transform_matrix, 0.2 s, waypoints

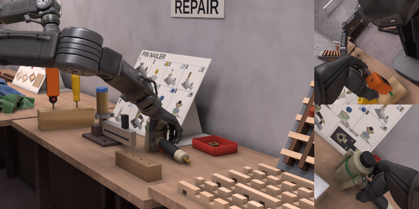R 556 -310 39, 3 7 -100, 100 3 3, 52, tips 12 7 105, 18 71 106, 3 71 105, -11 72 102, -23 73 91. L 410 176 254, 0 0 -100, 24 97 0, 63, tips 12 -2 105, 18 -77 106, 4 -77 105, -11 -77 102, -23 -76 91. Base. Camera -239 -1509 422, 53 82 -19, 84 -54 0
right matrix: -0.030 0.999 0.030 0.556 0.997 0.028 0.073 -0.310 0.072 0.033 -0.997 0.039; gripper: 0.052; thumb: 0.012 0.007 0.105; index: 0.018 0.071 0.106; middle: 0.003 0.071 0.105; ring: -0.011 0.072 0.102; little: -0.023 0.073 0.091
left matrix: -0.970 0.245 -0.004 0.410 0.245 0.970 0.004 0.176 0.004 0.003 -1.000 0.254; gripper: 0.063; thumb: 0.012 -0.002 0.105; index: 0.018 -0.077 0.106; middle: 0.004 -0.077 0.105; ring: -0.011 -0.077 0.102; little: -0.023 -0.076 0.091
base: 0.000 0.000 0.000

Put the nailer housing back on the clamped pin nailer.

right matrix: -0.030 0.999 0.030 0.557 0.997 0.027 0.073 -0.310 0.072 0.032 -0.997 0.039; gripper: 0.023; thumb: 0.012 0.022 0.105; index: 0.017 0.055 0.106; middle: 0.003 0.054 0.105; ring: -0.011 0.055 0.102; little: -0.023 0.055 0.092
left matrix: -0.972 0.235 -0.002 0.410 0.235 0.972 0.004 0.176 0.003 0.004 -1.000 0.254; gripper: 0.062; ring: -0.011 -0.078 0.102; little: -0.023 -0.078 0.091
base: 0.001 0.001 0.000
